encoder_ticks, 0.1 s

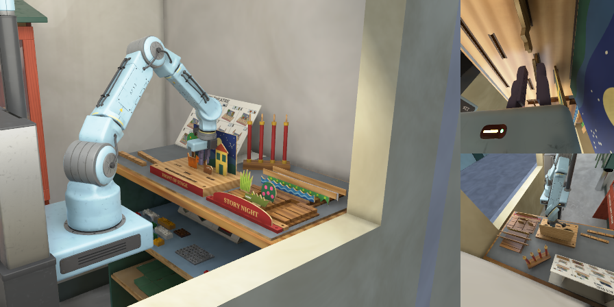R joints -30 44 -23 97 18 51 67, 584 159 85, 1 10 -99, 100 -1 1, 16. Torso joints 586. Camera -467 -1150 603, 64 71 -28, 75 -67 1
1705,2547,1787,3152,2253,2632,2812,16,586

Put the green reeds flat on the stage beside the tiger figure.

1703,2539,1783,3146,2242,2648,2813,18,586
